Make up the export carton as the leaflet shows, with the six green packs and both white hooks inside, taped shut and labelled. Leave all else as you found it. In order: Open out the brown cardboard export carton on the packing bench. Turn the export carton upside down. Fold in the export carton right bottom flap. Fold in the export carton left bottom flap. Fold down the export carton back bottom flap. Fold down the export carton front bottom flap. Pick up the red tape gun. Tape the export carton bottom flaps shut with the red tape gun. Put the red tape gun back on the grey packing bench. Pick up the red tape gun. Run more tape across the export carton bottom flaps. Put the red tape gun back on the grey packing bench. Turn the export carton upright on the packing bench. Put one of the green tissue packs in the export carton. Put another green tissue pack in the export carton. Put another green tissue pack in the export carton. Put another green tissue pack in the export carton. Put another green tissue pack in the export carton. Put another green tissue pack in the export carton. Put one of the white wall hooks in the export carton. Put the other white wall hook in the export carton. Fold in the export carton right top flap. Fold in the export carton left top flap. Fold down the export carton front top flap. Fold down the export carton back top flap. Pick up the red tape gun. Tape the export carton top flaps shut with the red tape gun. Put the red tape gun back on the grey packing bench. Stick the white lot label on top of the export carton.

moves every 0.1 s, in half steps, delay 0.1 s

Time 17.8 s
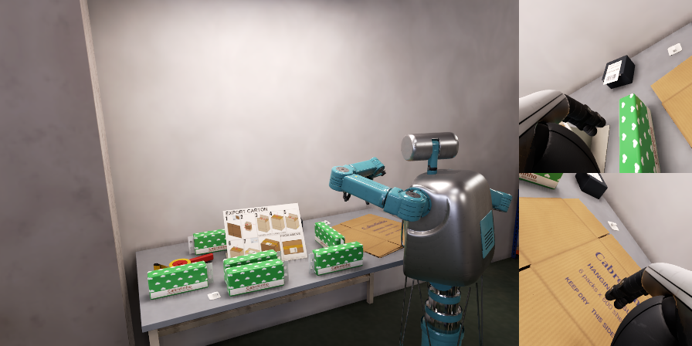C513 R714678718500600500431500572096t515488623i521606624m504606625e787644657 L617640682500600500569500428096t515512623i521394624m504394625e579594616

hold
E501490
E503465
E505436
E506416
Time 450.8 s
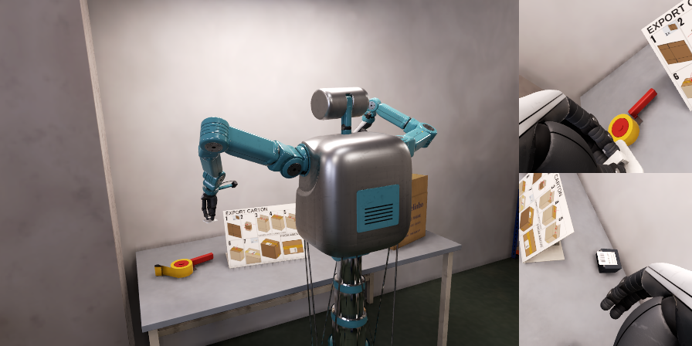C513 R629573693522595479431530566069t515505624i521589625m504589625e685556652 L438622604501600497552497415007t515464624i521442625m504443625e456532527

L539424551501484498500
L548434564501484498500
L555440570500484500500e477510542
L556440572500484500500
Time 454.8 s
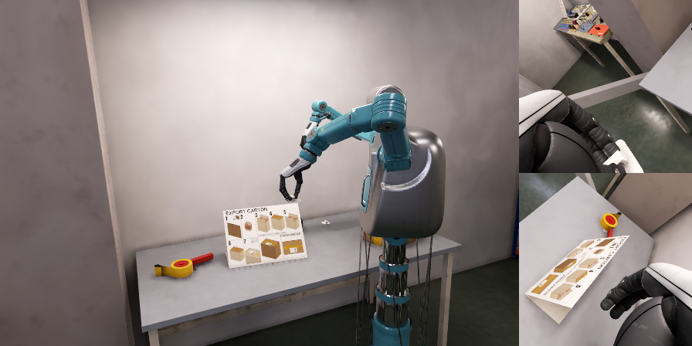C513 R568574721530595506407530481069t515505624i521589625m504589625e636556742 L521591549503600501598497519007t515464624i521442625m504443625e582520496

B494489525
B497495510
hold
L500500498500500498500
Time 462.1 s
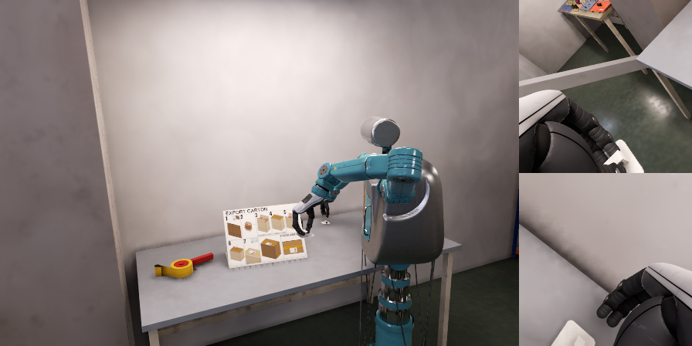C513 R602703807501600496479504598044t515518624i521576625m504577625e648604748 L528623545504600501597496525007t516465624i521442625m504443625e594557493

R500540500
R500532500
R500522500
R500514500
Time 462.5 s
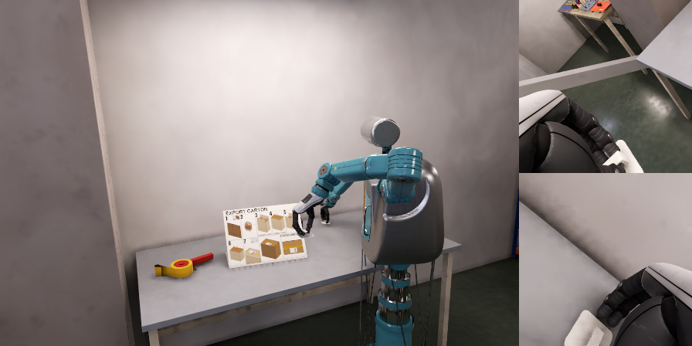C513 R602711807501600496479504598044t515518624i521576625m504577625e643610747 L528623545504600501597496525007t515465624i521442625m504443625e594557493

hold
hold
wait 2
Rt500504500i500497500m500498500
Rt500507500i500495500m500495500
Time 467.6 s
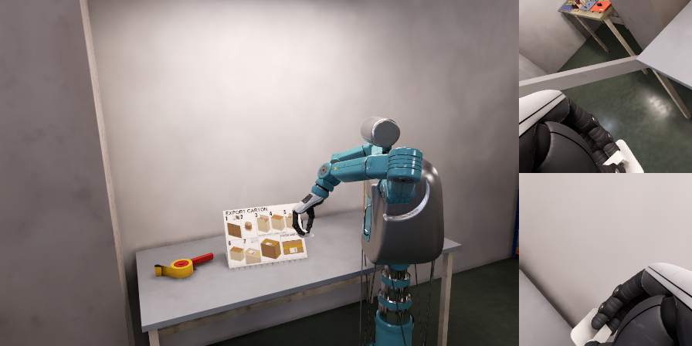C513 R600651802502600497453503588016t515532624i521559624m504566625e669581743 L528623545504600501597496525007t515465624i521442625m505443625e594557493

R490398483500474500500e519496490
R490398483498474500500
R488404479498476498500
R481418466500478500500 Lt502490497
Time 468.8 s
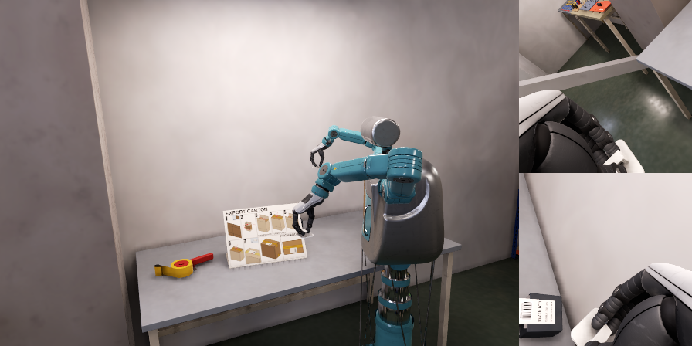C513 R582607768503600498418503557016t515532624i521559624m503566625e670578742 L528623545504600501597496525007t516465624i521442625m505443625e594557493

R452472410500482500500
R452472410500482500500
R452472412498484500500e372584533
R452472412498484500500e353582519
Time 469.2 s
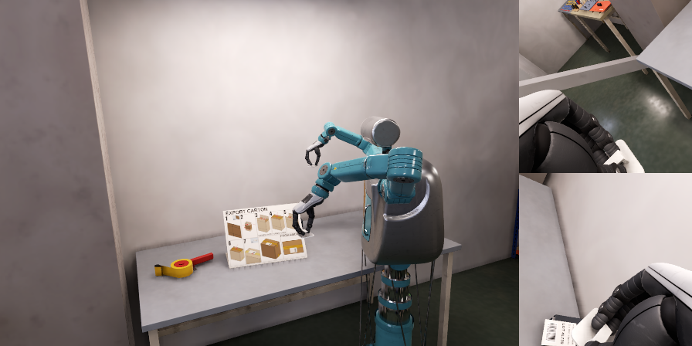C513 R572600748503600499412503547016t515532624i521559624m503566625e657585747 L528623545504600501597496525007t516465624i521442625m505443625e594557493

R452470412500484500500e364544502
R454470414500484498500e395500493
R461472421500486498500e421476489
R471480440500490500500e449476490
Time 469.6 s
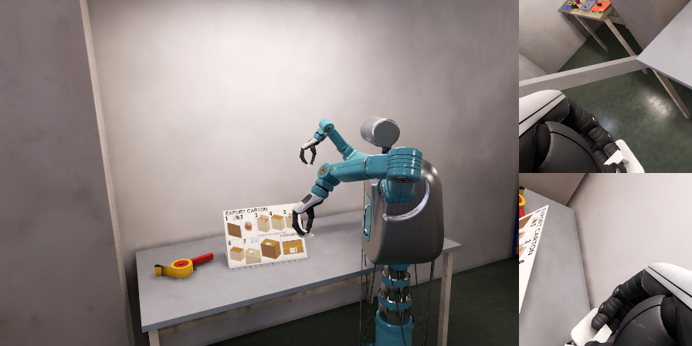C513 R563594730503600499407504536016t515532624i521559624m503566625e629595748 L528623545504600501597496525007t516465624i521442625m505443625e594557493

R479490462500494500500t498508498i499500501e478480496
R490496483498496500500e490490497
Re500498500
R500500500
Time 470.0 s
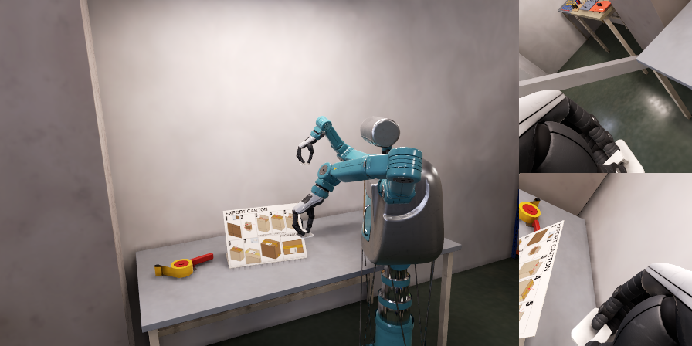C513 R558591720504600499405504531016t515532624i521560625m503566625e622591747 L528623545504600501597496525007t516465624i521442625m505443625e594557493

hold
B500500499
Lt500490497m500503499 B497497492
B492492480
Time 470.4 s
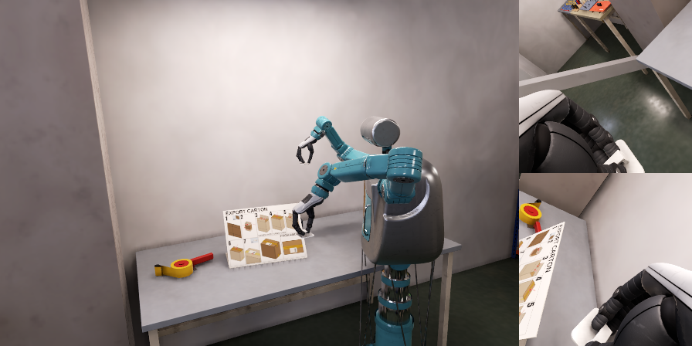C513 R558591720504600499405504531016t515532624i521559625m503566625e622591747 L528623545504600501597496525007t516465624i521442625m505443625e594557493

B485487465
B479482452
B475478442
B472475435
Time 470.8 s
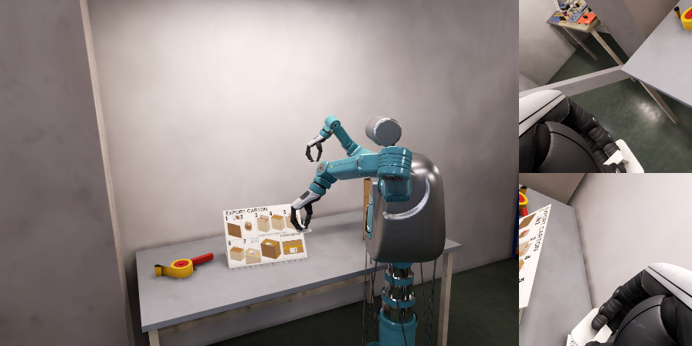C513 R576591732504600498409504540016t515532624i521559625m503566625e643591752 L529623560504600501599496515007t516465624i521442625m504443625e589557502

B470474431
B469474430
B470475432
B473477437
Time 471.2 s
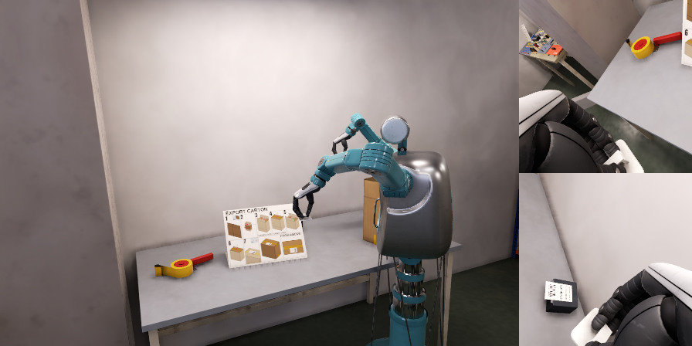C513 R619591751503600498419504558016t515532624i521559625m503566625e688591756 L536623593504600499600496494007t516465624i521442625m504443625e583557524

B477480445
B481484455
B487488468
B493493483
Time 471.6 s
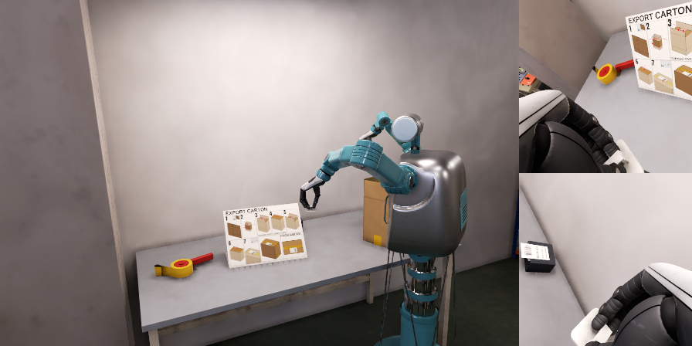C513 R656591759502600497430504572016t515532624i521559625m503566625e725591752 L547622618504600499597496477007t516465624i521442625m504443625e581557541

B498497492
B498494488
B496486475
B493478460
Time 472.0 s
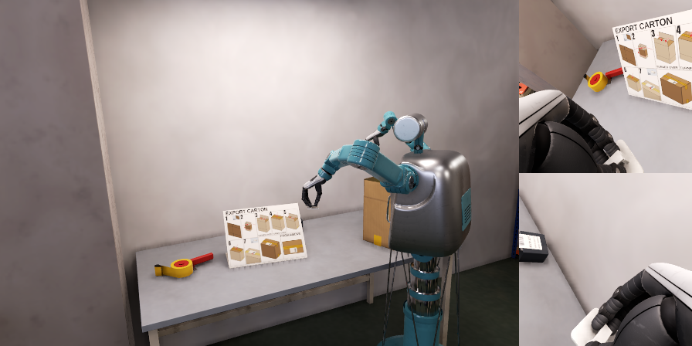C513 R664591760503600497434504575016t515532624i521559625m503566625e734591751 L550623624504600499596496473007t516465624i521442625m504443625e581557547

B490472448
B488467438
B487464432
B486463429
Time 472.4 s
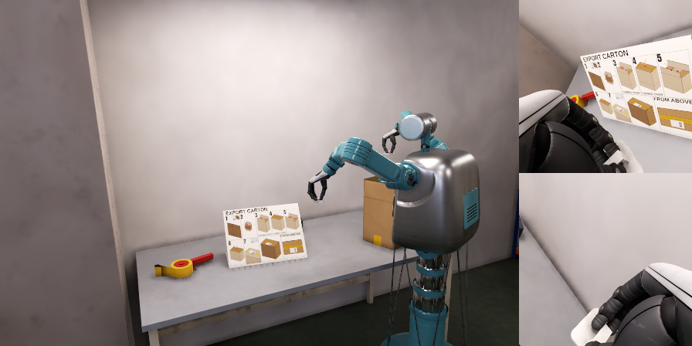C513 R697591767502600497446504584016t515532624i521559625m503566625e763591747 L563623650504600498591496458007t516465624i521442625m504443625e581557569

B486463430
B487465433
B489468440
Rt497508498 B491473449
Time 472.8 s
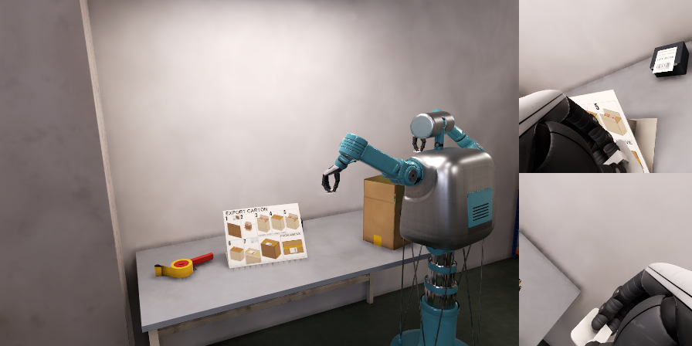C513 R744591768501600496465504594016t515532624i521559625m503566625e804591734 L587622683503600497580496440007t516465624i521442625m504443625e587557599

B493479461
B495486474
B498494488
hold
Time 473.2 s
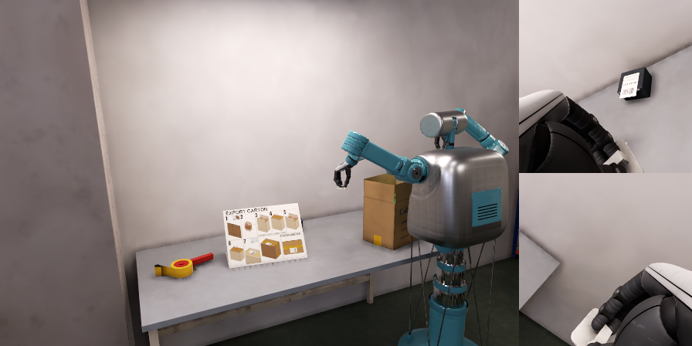C513 R771591764500600496477504597016t513531624i520559625m503566625e826591722 L605622699502600497571496430007t516465624i521442625m504443625e594557616

hold
hold
hold
Rt500508498
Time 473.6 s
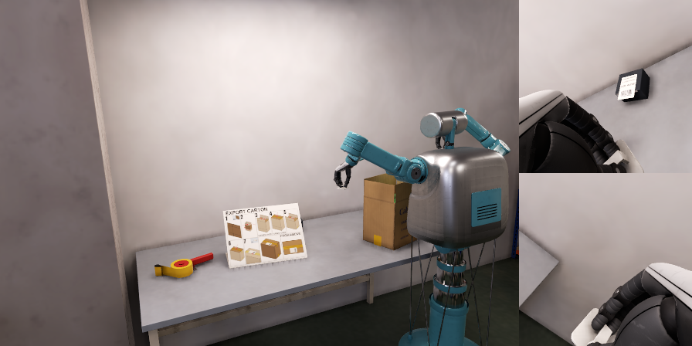C513 R770591763501600496478504597016t513531624i520559625m503566625e826591722 L604623699503600497571496430007t516465624i521442625m504443625e594557616

hold
hold
hold
R491502496500504500500
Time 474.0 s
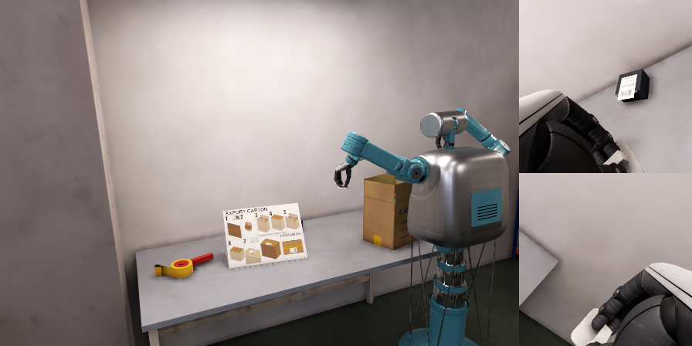C513 R771591763501600496478504597016t514531624i520559625m503566625e826591722 L605623699503600497571496430007t516465624i521442625m504443625e594557616

R478504491499510502500e488490510
R460506487497520501500e481480517
R445508480495526502500e470472525
R436510476495530502500e464460529
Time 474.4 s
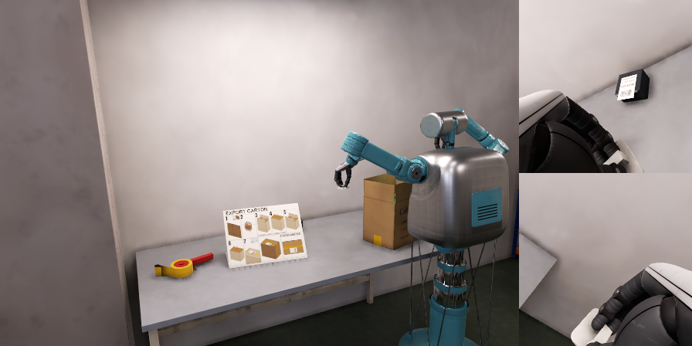C513 R766592762500600495486505599016t514531624i520559625m503566625e824589724 L605623699503600497571496430007t516465624i521442625m504443625e594557616

R430512475495532502500e460450523
R428512474495534502500e454440522 Lt499490497
R429512472494536504500e448438519
R431512473494536504500e442442519
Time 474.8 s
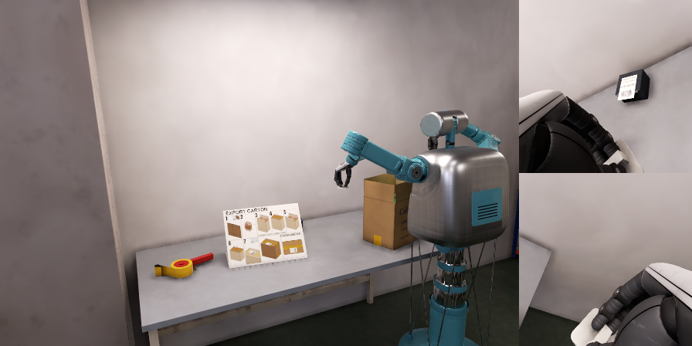C513 R752595756497600491509509599016t514531624i520559625m503566625e815578730 L605622699503600497571496430007t516465624i521442625m504443625e594557617

R430510475496534503500e438444517
R430512475496534503500e430448515
R429512472494534504500e426450511
R429512472494534504500e422450505
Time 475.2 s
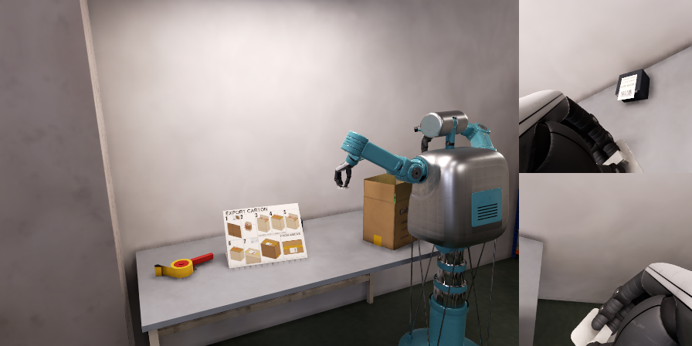C513 R736597750493599489534512593016t514531624i520559625m503566625e801566733 L605622699503600497571496430007t515465624i521442625m504443625e594557617

R430512475495534502500e422446496
R430512475495534502500e421446488
R429510472496534503500e419448483
R429510472496534505500e420452477
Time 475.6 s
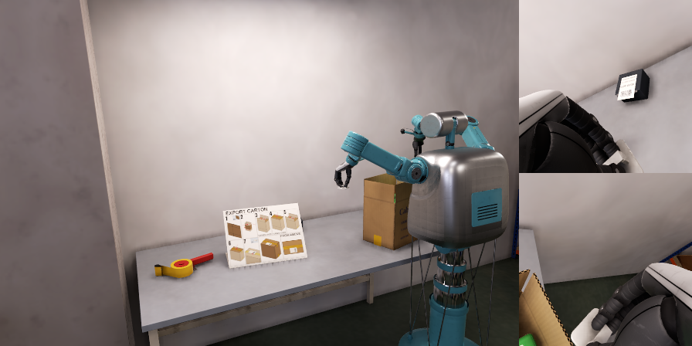C513 R721600744489599487557517581016t514531624i520559625m503566625e784555733 L605623699503600497571496430007t515465624i521442625m504443625e594557616

R431512473494534504500t501508498e420456472
R434512475495532502500e423462467
R442508478496528503500e429474472
R457506484496522503500t499508498m501492497
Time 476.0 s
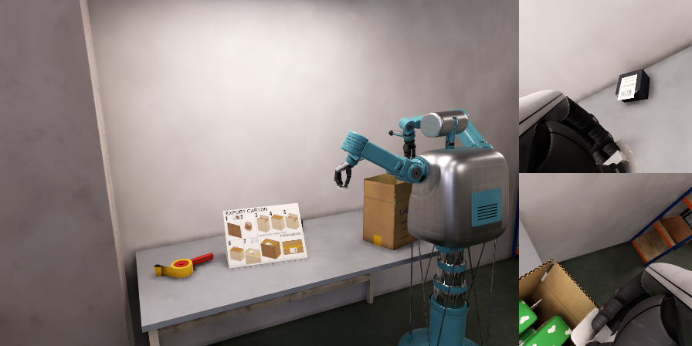C513 R706603738484598487575521563016t515531624i520559625m503566625e766545727 L605623699503600497571496430007t515465624i521442625m504443625e594557617

R472504489499514502500
R487504494499506502500
hold
R500500500
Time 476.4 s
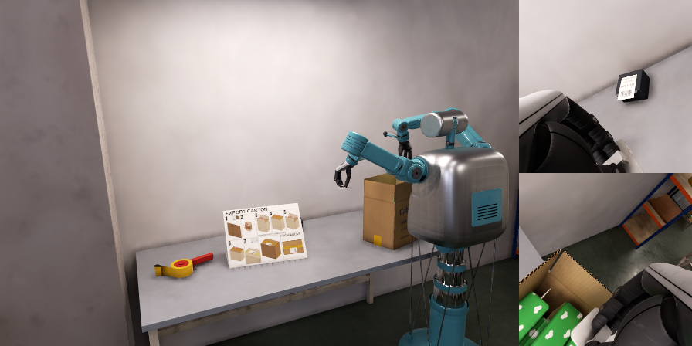C513 R699604735481597488581522554016t515531624i520559625m504566625e759544724 L605623699503600497571496430007t515465624i521442625m504443625e594557617

R500500500500500500500 Lt501490497
R500502500
R500512500
R500526500
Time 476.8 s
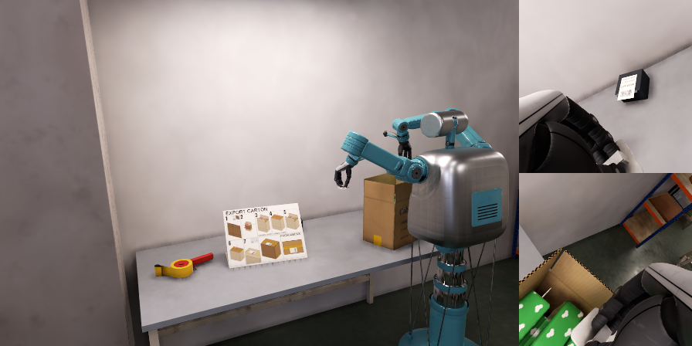C513 R699604735481597488581523553016t515531624i520559625m504566625e759545725 L605623699503600497571496430007t515465624i521442625m504443625e594557616

R500546500
R500566500
R500578500
R500582500
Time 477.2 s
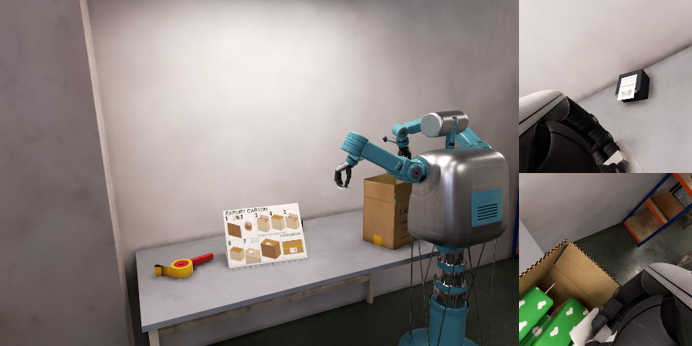C513 R699613735481597488581523554016t515531624i520559625m504566625e758548727 L605623699503600497571496430007t515465624i521442625m504443625e594557616

R500586500e483530516
R500586500
R500580500
R500576500
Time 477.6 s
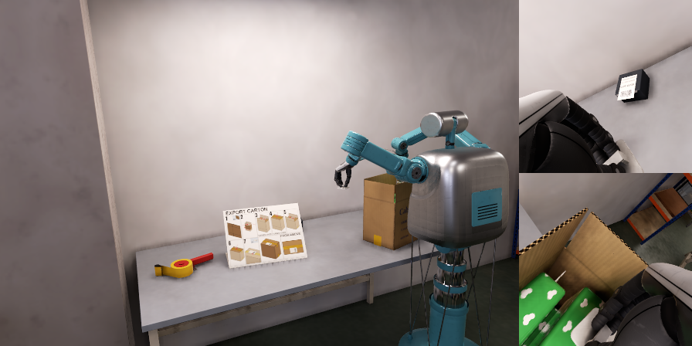C513 R699632735481597488581523554016t515531624i520559625m504566625e754555731 L605622699503600497571496430007t515465624i521442625m504443625e594557616

R500564500
R500552500
R500540500
R500532500
